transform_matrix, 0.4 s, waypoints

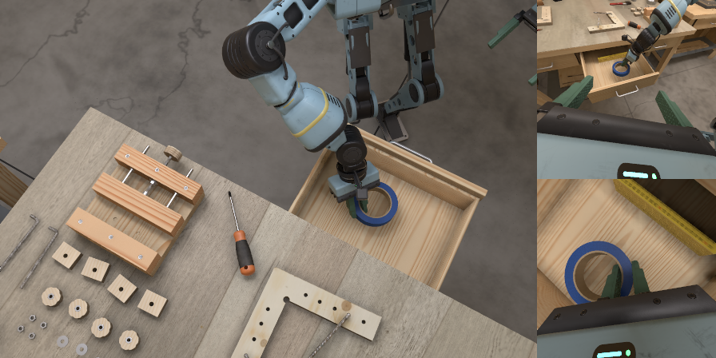R 536 -324 58, 48 7 -88, 15 -99 0, 19. L 390 30 351, 30 -82 -49, -95 -29 -11, 110. Camera 884 -636 1340, -35 9 -93, 27 96 -1
right matrix: 0.865 0.153 0.477 0.536 0.134 -0.988 0.074 -0.324 0.483 0.000 -0.876 0.058; gripper: 0.019
left matrix: 0.048 -0.952 0.303 0.390 -0.496 -0.286 -0.820 0.030 0.867 -0.111 -0.486 0.351; gripper: 0.110

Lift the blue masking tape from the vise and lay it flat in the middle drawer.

right matrix: 0.861 0.160 0.483 0.538 0.140 -0.987 0.077 -0.322 0.489 0.002 -0.872 0.029; gripper: 0.000
left matrix: 0.048 -0.952 0.303 0.390 -0.495 -0.286 -0.820 0.030 0.867 -0.110 -0.485 0.351
